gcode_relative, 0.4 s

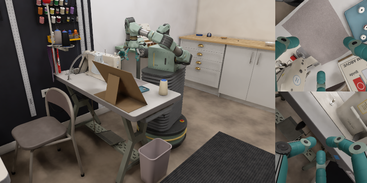R 72 -515 853, 83 7 -55, 18 -97 14, 21, tips 0 -18 146, 16 9 147, -16 9 147. L 384 -109 985, 0 0 -100, 31 95 0, 85, tips 0 50 146, 43 -25 147, -44 -25 146. Base. Camera 1755 817 1384, -77 -50 -39, -55 84 1

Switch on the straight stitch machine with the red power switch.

T1 G91 G1 X-0.8 Y0.5 Z-36.9 A0.0 B0.0 C0.0 S20.6
T2 G91 G1 X0.7 Y0.3 Z-37.3 A0.0 B0.0 C0.0 S84.8
